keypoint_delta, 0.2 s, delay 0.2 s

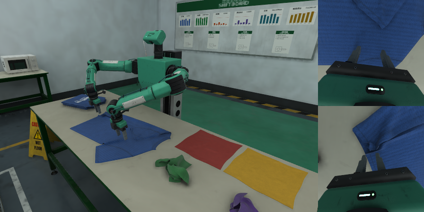R -496 602 1375, 12 98 14, 73 0 -68, 29. L -229 599 989, 12 98 14, 73 0 -68, 62. Base. Camera 1459, 0 37 93, 100 0 0

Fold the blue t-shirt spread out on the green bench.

R499499499500500500500500500 L500498499496500503502500497 B500500500
